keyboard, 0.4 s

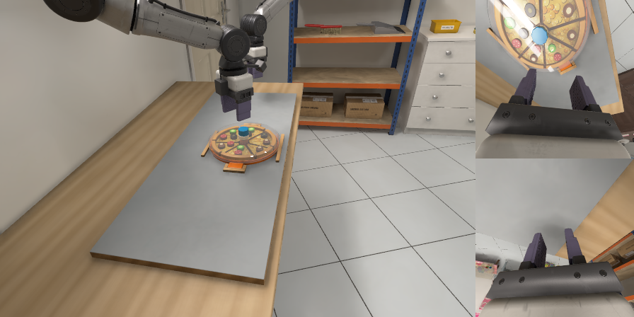R 45 368 1174, 0 100 0, -41 0 91, 35. L -25 332 747, 0 100 0, 55 0 -83, 60. Base. Camera 495, -3 54 84, 100 6 0

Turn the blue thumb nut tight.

esc
